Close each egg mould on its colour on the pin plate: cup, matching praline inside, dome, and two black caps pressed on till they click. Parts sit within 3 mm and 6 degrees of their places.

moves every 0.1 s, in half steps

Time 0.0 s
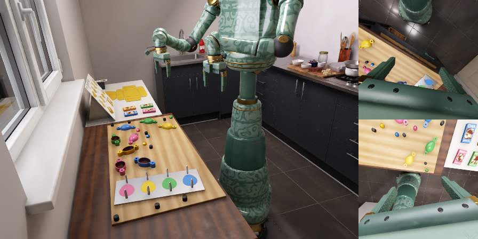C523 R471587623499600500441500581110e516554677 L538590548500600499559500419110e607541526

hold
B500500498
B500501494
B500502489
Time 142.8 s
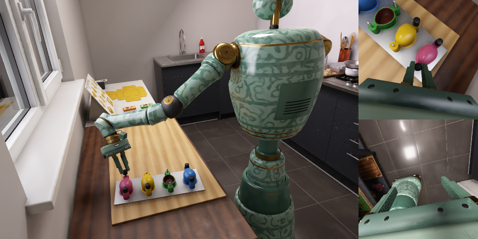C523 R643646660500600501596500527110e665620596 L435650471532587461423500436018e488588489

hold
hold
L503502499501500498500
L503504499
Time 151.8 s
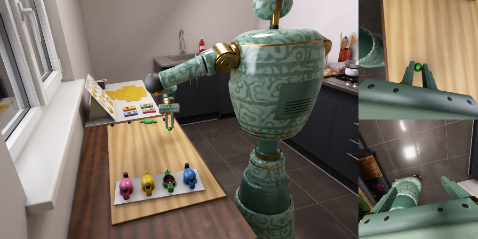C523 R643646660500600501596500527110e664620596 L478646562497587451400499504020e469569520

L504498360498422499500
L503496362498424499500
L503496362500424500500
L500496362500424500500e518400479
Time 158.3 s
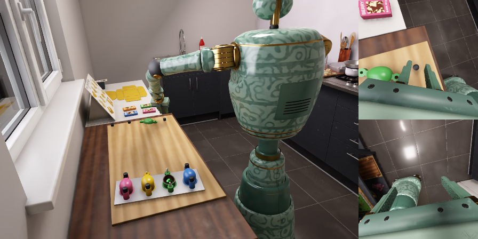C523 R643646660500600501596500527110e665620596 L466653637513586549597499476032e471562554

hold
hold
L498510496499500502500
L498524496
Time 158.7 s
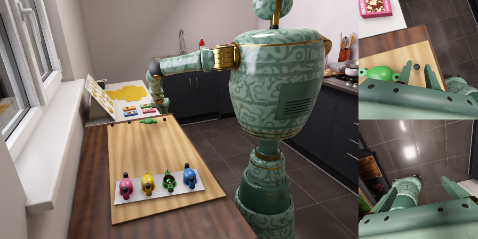C523 R643646660500600501596500527110e665620596 L466654637512587548597500476032e472562554

L499534497
L498538499
L500532500
L501524498
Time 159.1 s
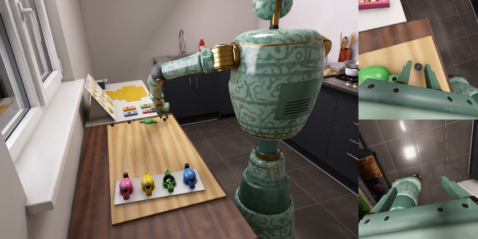C523 R643646660500600501596500527110e665620596 L465661636512587548597500476032e474568556

L501514498
L500504500
hold
L500500500500500500475
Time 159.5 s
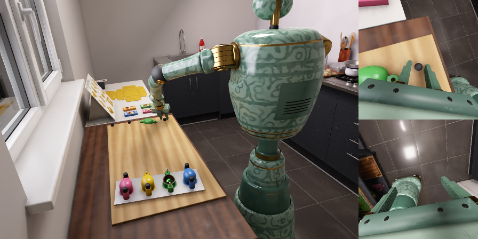C523 R643646660500600501596500527110e665620596 L465663636512587548597500476032e474570556

hold
hold
hold
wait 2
L501482498
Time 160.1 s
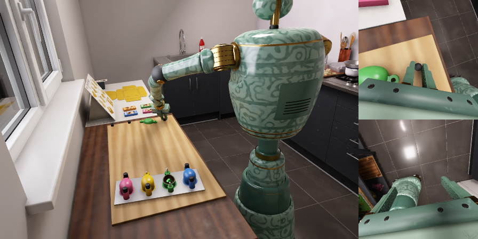C523 R643646660500600501596500527110e665620596 L465663636512587548597500476018e474570556

L502458494500502500500
L498428477500512500500
L497414453500524500500
L495438414500542500500
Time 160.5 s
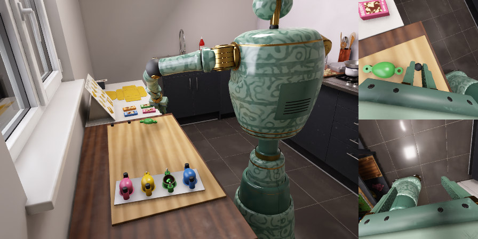C523 R643646660500600501596500527110e665620596 L465648629517587547593501464018e469561547

L494472380499558497500
L492490364499566497500
L491496361501568498500
L493498358499568497500
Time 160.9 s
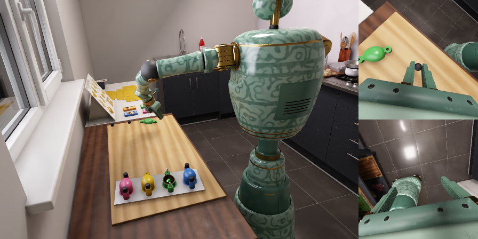C523 R643646660500600501596500527110e665620596 L463646599537587533565501424018e467559528

L493498358499570497500
L491500357498570499500
L492500360498570499500
L492498360498570499500
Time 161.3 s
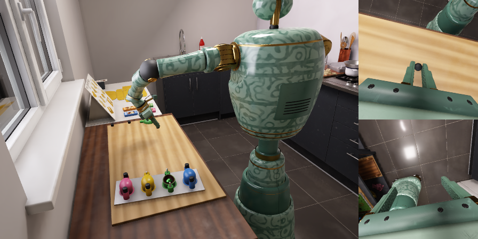C523 R643646660500600501596500527110e665620596 L462646568549587510518501402018e467556516

L491498357498570499500
L491500357498568499500
L491500357498568499500
L490498359498570499500e514484448
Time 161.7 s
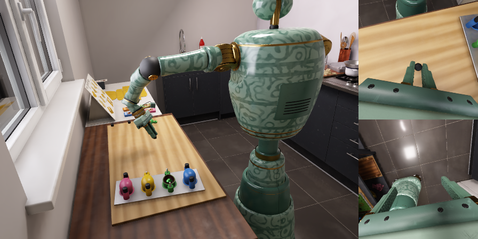C523 R643646660500600501596500527110e665620596 L460646537547587484468500405018e469551506

Re498500499 L491498357498570499500e520484442
L493498358499568497500
L490498356500570500500
L490498356500570500500
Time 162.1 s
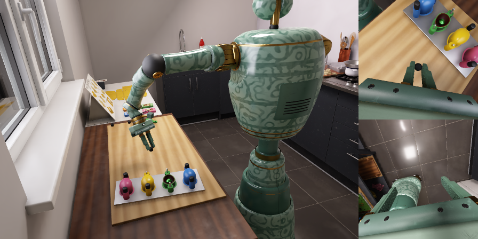C523 R643646660500600501596500527110e665620596 L459646506532587463424501435018e475546493

L492498360498568499500e539474435
L492504367497564501500e539486439
L491510380500558500500e539488446
L493512415500542500500e527494465
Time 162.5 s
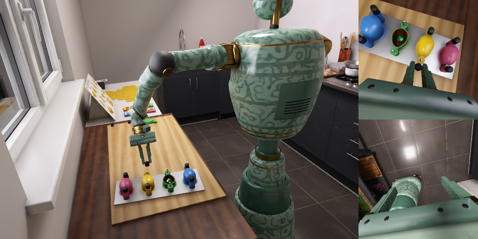C523 R643646660500600501596500527110e665619596 L457648478513587452403501475018e483542480

L497510453499522502500
L499504483499510502500
hold
L501500498
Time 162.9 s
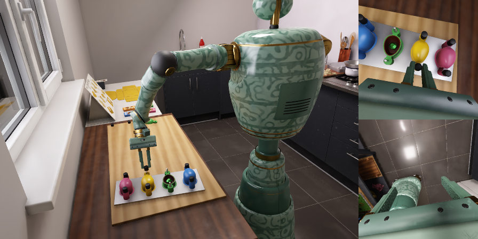C523 R643646660500600501596500527110e665620596 L457649474509587451402500483018e485542478

hold
L500500500
L499506502
L497512501
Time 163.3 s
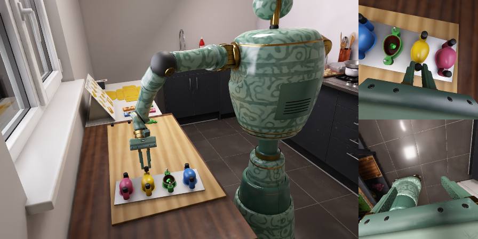C523 R643646660500600501596500527110e665620596 L457650474509586451402500482018e485542478

L497514501
L498514499
L500514500
L500516500
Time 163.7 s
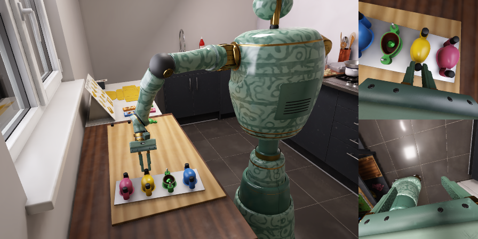C523 R643646660500600501596500527110e665620596 L457654474509586451402500482018e483544480

L500516500
L500518500
L499522497
L499528497e499514502
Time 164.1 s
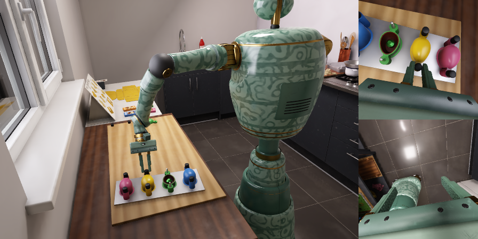C523 R643646660500600500596500527110e665619596 L457655475509586449402499482019e482545482

hold
hold
hold
hold
L500508500
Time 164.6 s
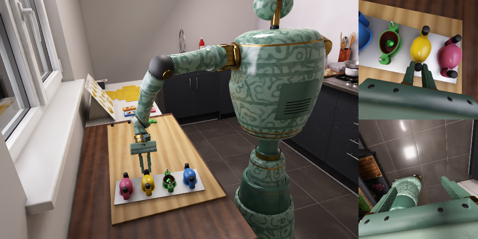C523 R643646660500600501596500527110e665620596 L457655475509586449402500482018e482546482

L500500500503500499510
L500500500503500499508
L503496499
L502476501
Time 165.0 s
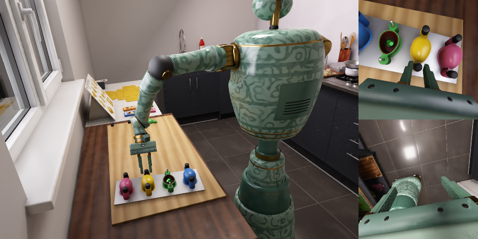C523 R643646660500600501596500527110e665620596 L457655474509586451402500482026e482545481

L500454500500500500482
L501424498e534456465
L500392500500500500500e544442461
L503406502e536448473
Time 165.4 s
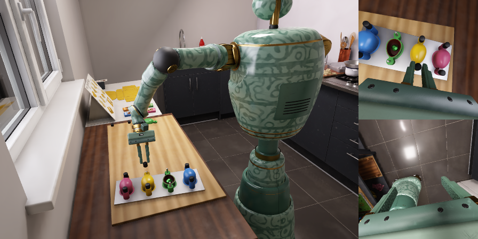C523 R643646660500600501596500527110e665619596 L457640474509587451402500482018e489536474

L502440501e523468486
L498472499
L498494499
hold
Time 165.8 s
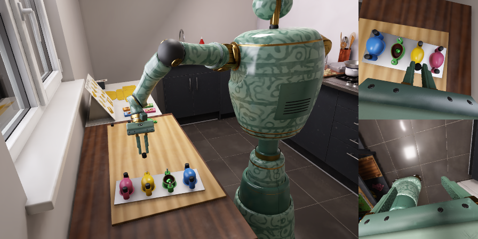C523 R643646660500600501596500527110e665620596 L457632475509587451402501482017e492532473

hold
hold
hold
B501500500
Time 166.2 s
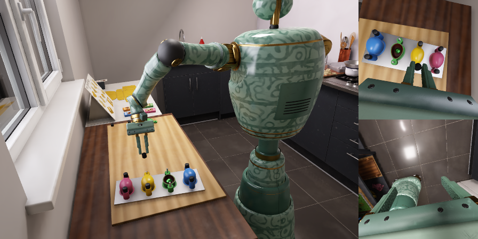C523 R643646660500600501596500527110e665619596 L457632474509587451402501482017e492532473

B504500500
B509500500
B514500500
B518500500
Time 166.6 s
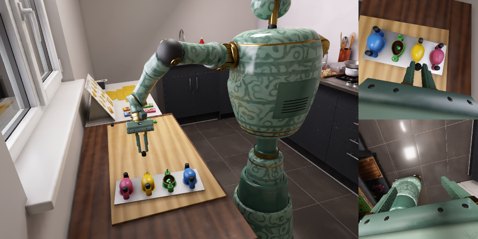C523 R642646665500600501596500527110e664620599 L456632479509587451402501482017e491532476

B521500500
B525500500
B528500500
B530501500
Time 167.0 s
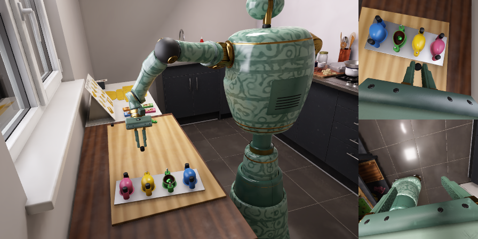C523 R638646676500600501596500527110e661620610 L452632490509587451402501482017e488532487

B533501500
B535500500
B535500500
B535500500
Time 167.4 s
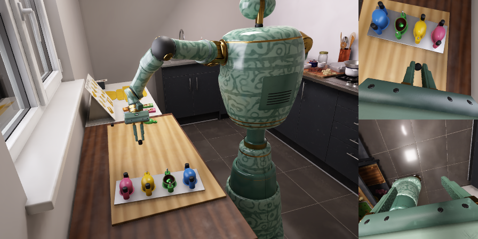C523 R634646691500600501596500527110e656620624 L448632505509587451402501482017e484532501

B535500500
B534500500
B532501500
B529501500
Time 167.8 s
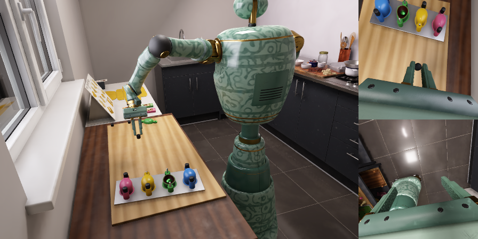C523 R630646705500600501596500527110e652619639 L444632519509587451402501482017e480532516

B527500500
B524500500
B520500500
B516500500
